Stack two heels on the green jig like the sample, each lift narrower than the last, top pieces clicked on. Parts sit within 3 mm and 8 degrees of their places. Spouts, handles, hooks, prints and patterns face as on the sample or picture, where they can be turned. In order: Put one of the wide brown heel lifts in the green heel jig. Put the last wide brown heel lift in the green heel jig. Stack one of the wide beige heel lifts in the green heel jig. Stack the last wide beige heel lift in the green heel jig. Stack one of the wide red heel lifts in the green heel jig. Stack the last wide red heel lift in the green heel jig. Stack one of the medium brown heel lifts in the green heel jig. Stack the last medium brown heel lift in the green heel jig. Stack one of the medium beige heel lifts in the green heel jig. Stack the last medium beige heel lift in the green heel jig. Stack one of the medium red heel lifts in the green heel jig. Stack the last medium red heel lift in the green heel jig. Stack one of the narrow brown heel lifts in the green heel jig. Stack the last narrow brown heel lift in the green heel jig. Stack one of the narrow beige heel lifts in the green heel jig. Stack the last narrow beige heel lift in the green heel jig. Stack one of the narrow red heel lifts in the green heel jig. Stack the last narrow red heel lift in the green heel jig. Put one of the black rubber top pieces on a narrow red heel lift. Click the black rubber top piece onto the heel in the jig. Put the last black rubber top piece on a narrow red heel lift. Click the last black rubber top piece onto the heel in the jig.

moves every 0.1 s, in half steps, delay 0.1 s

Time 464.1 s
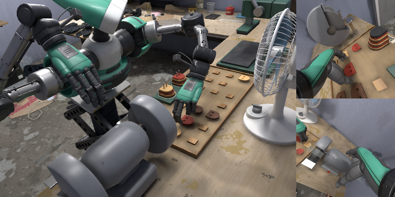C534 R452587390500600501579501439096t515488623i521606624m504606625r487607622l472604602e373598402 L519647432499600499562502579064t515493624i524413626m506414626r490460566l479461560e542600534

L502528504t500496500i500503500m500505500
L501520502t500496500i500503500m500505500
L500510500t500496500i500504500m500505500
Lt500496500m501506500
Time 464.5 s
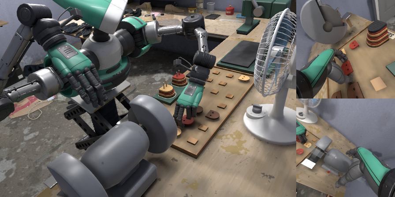C534 R452587390500600501579501439096t515488623i521606624m504606625r487607622l472604602e373598402 L519652433499600499562502578054t515488624i524417626m506421626r490460566l479461560e542603534

Lt500496500i500504500m501506500
L500500500t500496500i500505500m500506500
Lt500501500m500501500
Li500506500
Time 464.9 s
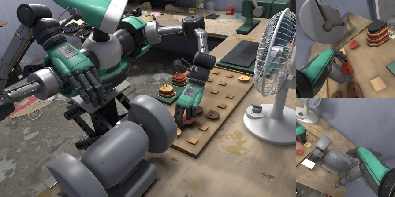C534 R452587390500600501579501439096t515488623i521606624m504606625r487607622l472604602e373598402 L519652433499600499562502579046t515485625i524422626m506426626r490460566l479461560e542603534

Li500506500
Li500506500
Li500507500
L500496500t500495499i500503499m500503499
